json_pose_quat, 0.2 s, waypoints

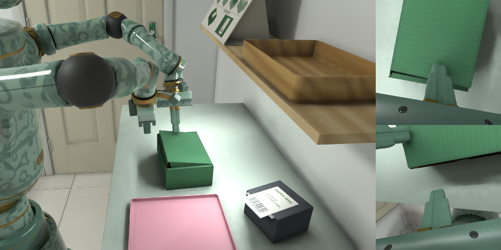R 479 -10 932, 4 37 -93, 6 -93 -37, 0. L 574 54 898, 4 -38 -92, -100 -5 -2, 0. Base. Camera 467 -878 1366, 14 89 -43, 99 -14 3
{"right": {"position": [0.479, -0.010, 0.932], "rotation": [0.189, -0.981, -0.025, -0.027], "gripper": 0.000}, "left": {"position": [0.574, 0.054, 0.898], "rotation": [0.126, 0.710, -0.677, 0.147], "gripper": 0.000}, "base": [0.000, 0.000, 0.000]}

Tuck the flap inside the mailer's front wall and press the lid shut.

{"right": {"position": [0.470, -0.010, 0.947], "rotation": [0.189, -0.981, -0.026, -0.023]}, "left": {"position": [0.572, 0.055, 0.883], "rotation": [0.128, 0.710, -0.677, 0.145]}, "base": [0.000, 0.000, 0.001]}
